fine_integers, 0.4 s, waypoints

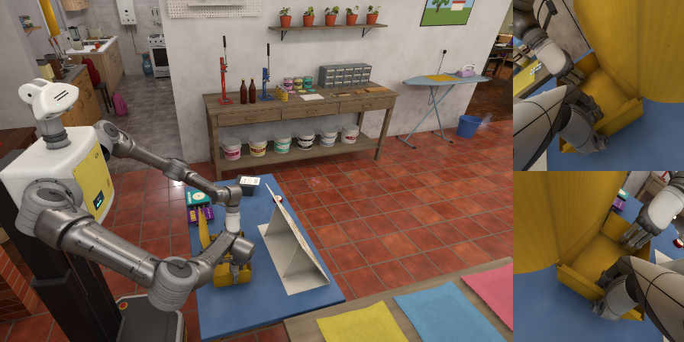R 578 -116 805, -6 -29 -96, -7 96 -28, 6, tips 17 39 133, 25 62 135, 6 61 133, -11 64 130. L 566 98 819, -8 16 -98, -4 99 16, 33, tips 15 -29 134, 25 -77 135, 6 -78 135, -11 -74 132. Base. Camera 570 -867 1821, 11 83 -54, 99 -13 0
57826,-11593,80501,1002,-30405,4450,591,1677,3933,13339,2503,6158,13495,649,6129,13330,-1117,6404,13028,56568,9780,81897,715,-30567,-2418,3252,1503,-2901,13398,2486,-7713,13509,606,-7832,13484,-1115,-7426,13157,0,0,0

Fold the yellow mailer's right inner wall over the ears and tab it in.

57811,-11610,80332,1014,-30400,4500,0,1075,5338,12870,2446,5809,13377,677,5905,13202,-1121,6455,13030,56554,10078,81867,836,-30662,-1685,0,1795,-5707,12492,2332,-5951,13145,605,-6744,13283,-1114,-6887,13049,-6,17,10
